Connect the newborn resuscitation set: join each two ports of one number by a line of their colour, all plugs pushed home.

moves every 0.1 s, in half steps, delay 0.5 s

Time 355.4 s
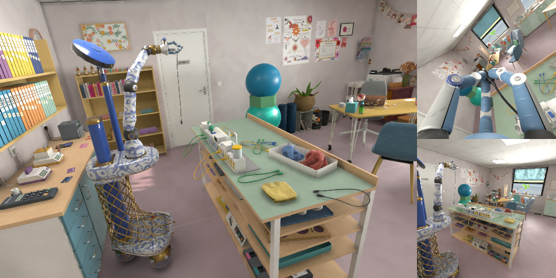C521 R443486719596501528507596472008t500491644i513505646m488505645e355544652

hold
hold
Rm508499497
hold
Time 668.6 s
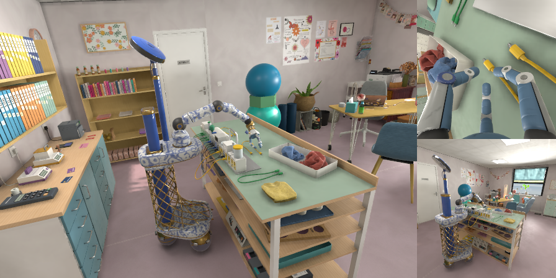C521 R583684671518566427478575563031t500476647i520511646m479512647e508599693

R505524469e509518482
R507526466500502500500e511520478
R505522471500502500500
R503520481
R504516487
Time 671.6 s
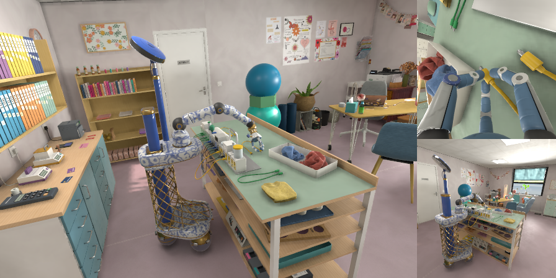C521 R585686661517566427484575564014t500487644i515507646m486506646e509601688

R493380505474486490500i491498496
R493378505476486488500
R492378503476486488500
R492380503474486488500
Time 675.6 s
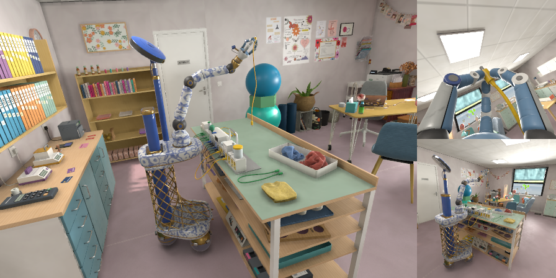C521 R579487673565431469542567439014t500487645i514507646m486507646e459548684

hold
hold
hold
hold
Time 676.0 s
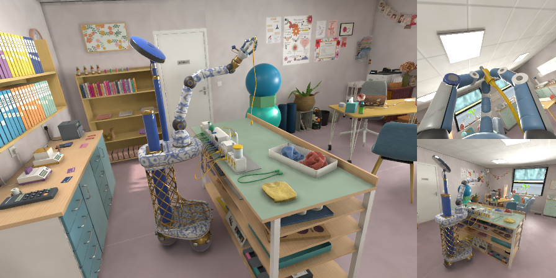C521 R579487673565431469542567439014t500487645i514507646m486507646e459548684

hold
hold
hold
hold
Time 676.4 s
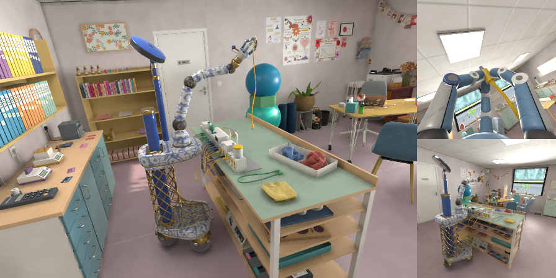C521 R579487673565431469542567439014t500487644i515507646m486506646e459548684

Rm508499497
Ri492498497
hold
hold
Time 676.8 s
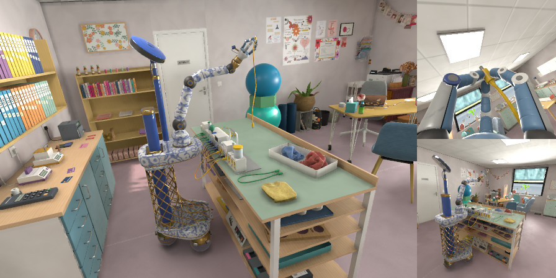C521 R579487673565431469542567439014t500487644i515507646m486506646e459548684

hold
hold
Rm509499496
hold
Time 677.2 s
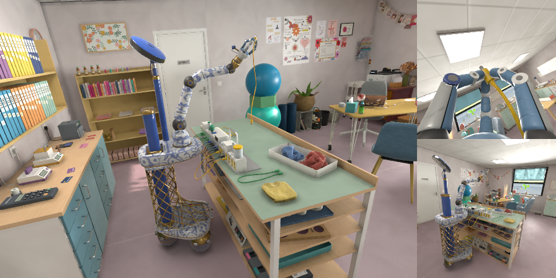C521 R579487673565431469542567439013t500487644i515507646m486506646e459548684

hold
hold
Rt500501500
hold
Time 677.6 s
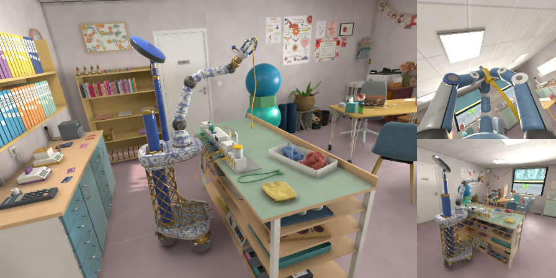C521 R579487673565431469542567439013t500487644i515507646m486506646e459548684

hold
hold
hold
Ri491499496
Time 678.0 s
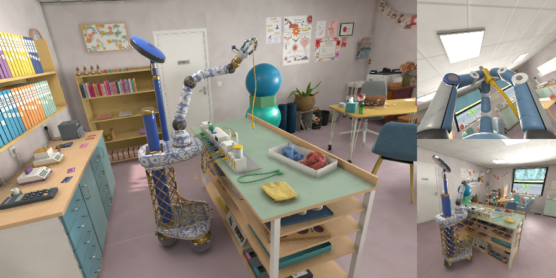C521 R579487673565431469542567439013t500487644i515507646m486506646e459548684

hold
hold
Rm509499496
hold
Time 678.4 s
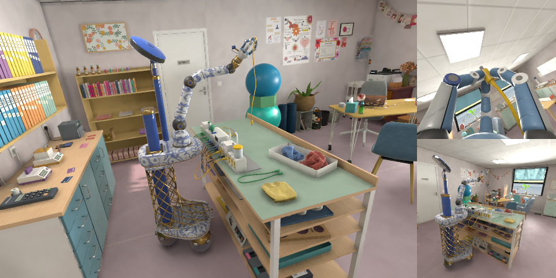C521 R579487673565431469542567439013t500487645i515507646m486506646e459548684

hold
Ri492498496
Rm509500496
hold
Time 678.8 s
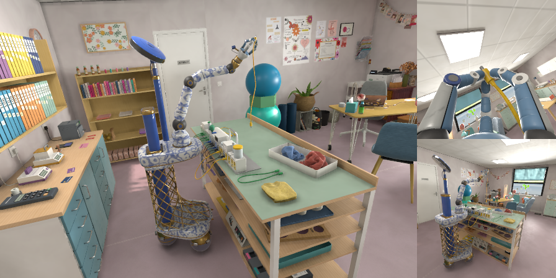C521 R579487673565431469542567439013t500488645i514507646m486506646e459548684

B496498500
Rm509499497 B489496500
B482493500
B475489500
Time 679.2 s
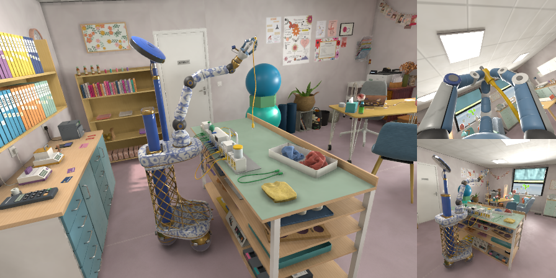C521 R579487673565431469542567439013t500488645i514507646m486506646e459548684

B468486500
B461484500
B456482500
Ri491498497 B452480500
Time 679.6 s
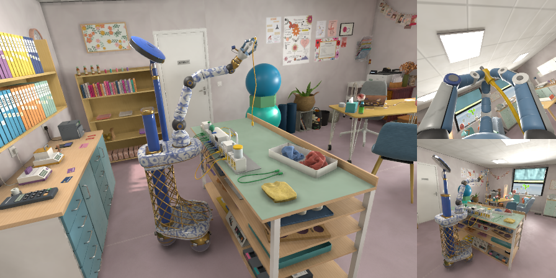C521 R578487673565431469542567439014t500488644i515507645m486507645e457548682

B449478500
B446477500
B444477500
B443476500
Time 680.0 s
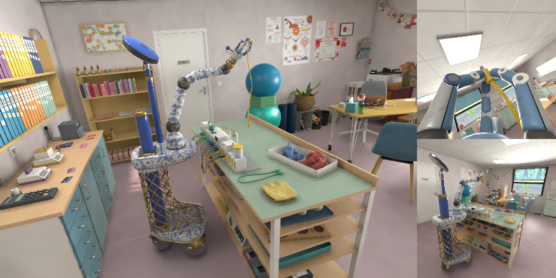C521 R565487663565431469542567439014t500488644i515507645m486507646e445548673

B443476500
B445477500
B447478500
R500500502 B451479500
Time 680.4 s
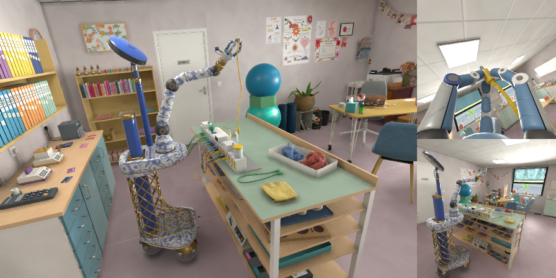C521 R546487648565431469542567439014t500488644i515507646m486507646e426548659

B455481500
Ri491498496m510499496 B460483500
B465486500
B472488500
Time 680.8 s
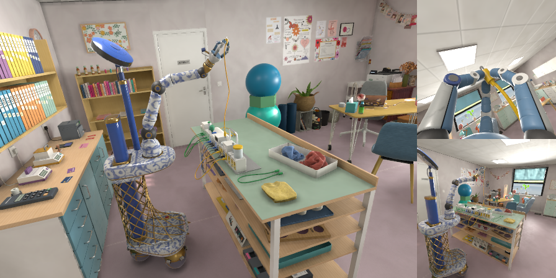C521 R527487633565431469542567439014t500488644i515507646m486507646e404548642

B479491500
B486494500
hold
hold
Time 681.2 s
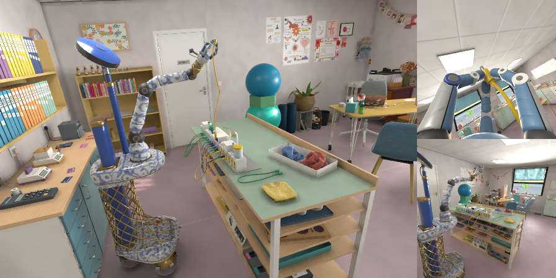C521 R508487620565431469542567439014t500488644i515507646m486507646e387548629

hold
hold
hold
hold
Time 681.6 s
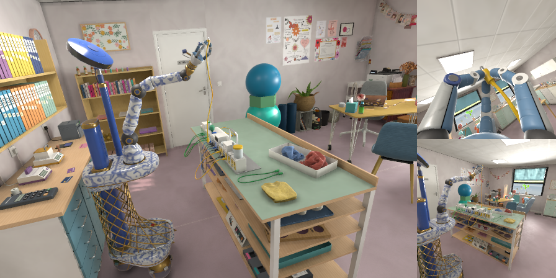C521 R498487612565431469542567439014t500488644i515507646m486507646e378548623

R501526518502496510500
R501552528502490522500i491499496
R498574512504492534500
R499594484503494542500m509499496
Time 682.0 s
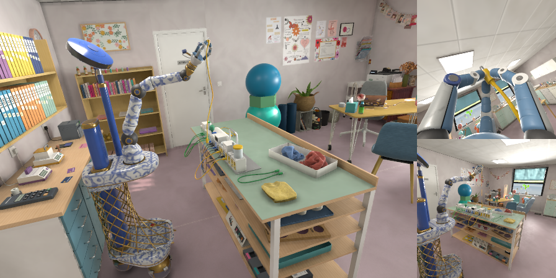C521 R498487612565431469542567439014t500488644i515507646m486507646e378548623

R501604471503496544500
R499608472503496542500
R500608474501496542500m510499496
R499608472501498540500
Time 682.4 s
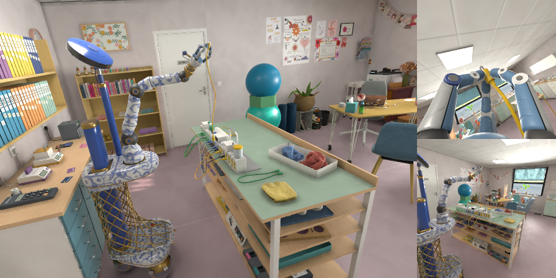C521 R498493616571436471539570441014t500488644i514508646m486507646e374546622

R499608472502498538500
R498610474502498538500
R498610474502498538500
R497610472504496536500t500499500
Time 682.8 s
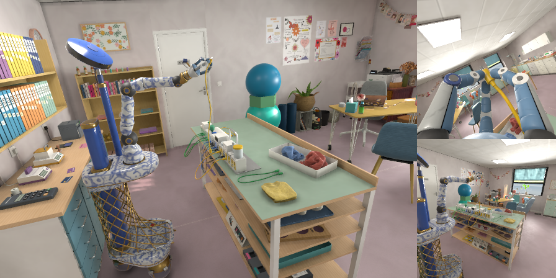C521 R498516612588461473518580443014t500488644i514508646m486507646e362543619

R497610472506496536500
R498610474506496536500
R498610478508496533500i492497497
R503612483509496533500
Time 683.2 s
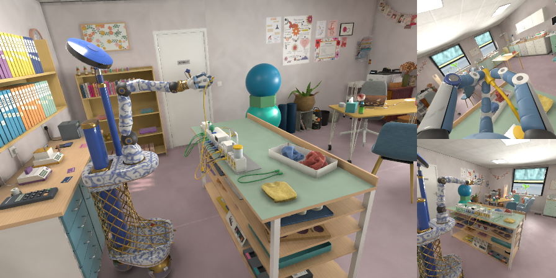C521 R498541606596488475495583444014t500488644i514508646m486507646e357542616

R507604491509494529500
R510600498510494527500i491497496
R510586500510494523500
R510566500507496517500e531506491
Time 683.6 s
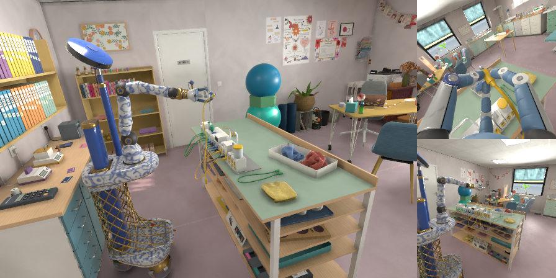C521 R497566601596514478476581446014t500487644i514508646m486507646e356542616

R508554499507496515500e526506473
R506554499509496515500e524508464
R509560503511494514500
R513580504513492518500
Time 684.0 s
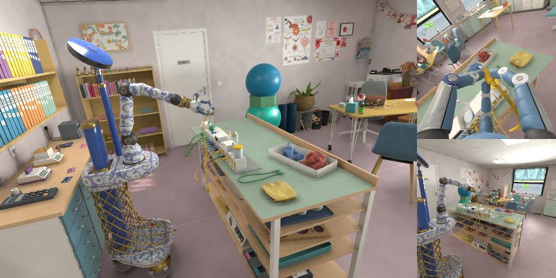C521 R498589599592536484461578451014t500487644i515508646m486507646e363543616

R517602505520492521500e552530408
R517614505524490522500e558546387
R517614505526490522500e557562377
R515614506530490519500e556582373
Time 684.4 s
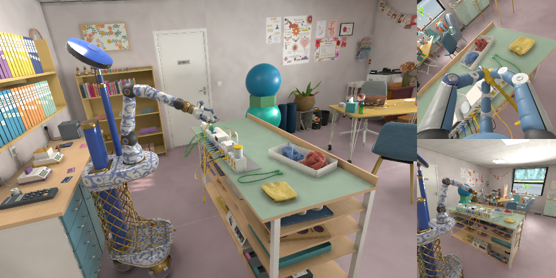C521 R500602599587547489453576454014t500487644i515508646m486507646e369545612

R513616506531492517500e553602370
R513616504533492515500e548624374
R513616504535494513500e540642386
R511618504536496510500e532654401
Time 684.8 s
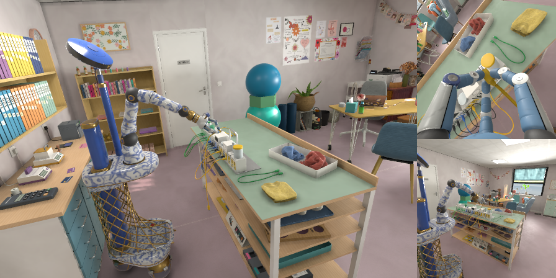C521 R502619600581559499446574460014t500487644i515508646m486507646e379551594

R511618504534498509500e524654423
R511618504529500505500e518648446
R509612505525502504500i491498496e513640465
R505588503517500503500
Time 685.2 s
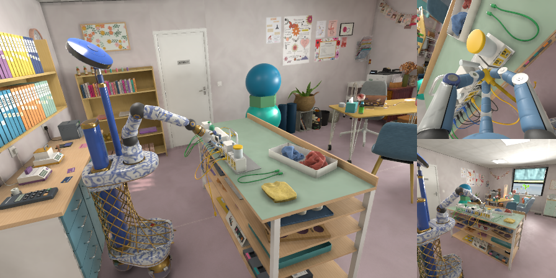C521 R506647602571567521437574475014t500487644i515508646m486507646e391572567

R502562502511500502500
R503530504
R500510502
R498500500500500500500t500500501
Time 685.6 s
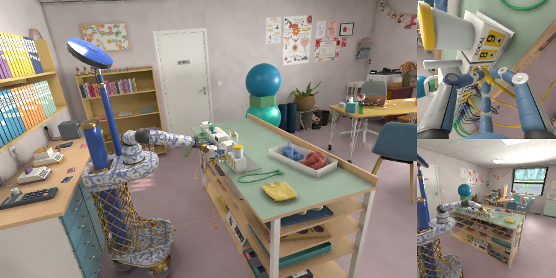C521 R509671603567564538433574492014t500487644i515507646m486507646e397605550

hold
hold
hold
hold
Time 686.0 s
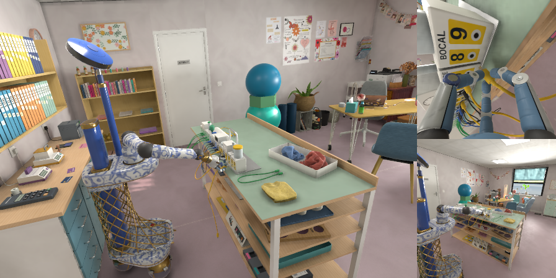C521 R510685603566561544432574500014t500487644i515507646m486507646e398622548

hold
hold
hold
Rm509498496
